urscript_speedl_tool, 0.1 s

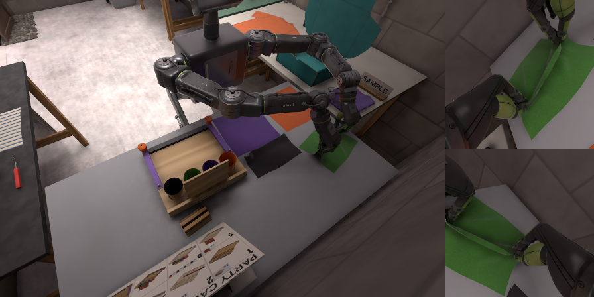R 420 674 463, -1 100 -1, 73 0 -69, 0, tips 14 41 125, 24 50 125, 6 52 126, -10 43 56, -22 41 51. L 539 707 588, -2 100 3, -38 -3 93, 0, tips 15 -37 126, 24 -50 125, 7 -51 126, -10 -40 64, -21 -39 57. Base. Camera 725, 1 83 56, 100 -1 0

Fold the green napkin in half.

speedl(in_tool([0.000, 0.000, 0.000, 0.00, 0.00, 0.00]), a=5) # right
rq_move(255) # right
set_thumb([0.000, 0.000, 0.000]) # right
set_index([0.000, 0.000, 0.000]) # right
set_middle([0.000, 0.000, 0.000]) # right
set_ring([0.000, 0.000, 0.000]) # right
set_little([0.000, 0.000, 0.000]) # right
speedl(in_tool([0.000, 0.000, 0.000, 0.00, 0.00, 0.00]), a=5) # left
rq_move(255) # left
set_thumb([0.000, 0.000, 0.000]) # left
set_index([0.000, 0.000, 0.000]) # left
set_middle([0.000, 0.000, 0.000]) # left
set_ring([0.000, 0.000, -0.013]) # left
set_little([0.005, -0.005, -0.012]) # left
set_base([0.000, 0.000, 0.00])
